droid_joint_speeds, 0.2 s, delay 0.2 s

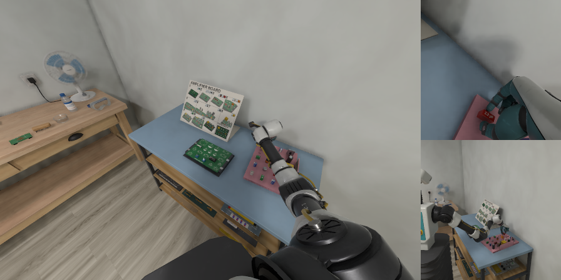R joints 24 40 70 11 -69 45, 494 -613 34, 0 0 -100, 58 -81 0, 10, tips 15 29 125, 15 64 125, 6 44 75, -10 40 66, -21 39 60. Torso joints 349. Base. Head -26 41. Camera 84 -42 636, 65 -32 -68, -44 -90 1

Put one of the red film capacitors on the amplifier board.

[0.00, 0.00, 0.00, 0.00, 0.00, 0.00, 1.00, 0.000, 0.019, 0.000, -0.001, -0.020, 0.001, 0.000, 0.000, 0.000, 0.000, 0.000, 0.000, 0.000, 0.000, 0.000, 0.000, 0.000, 0.000, 0.00, 0.00, 0.00]
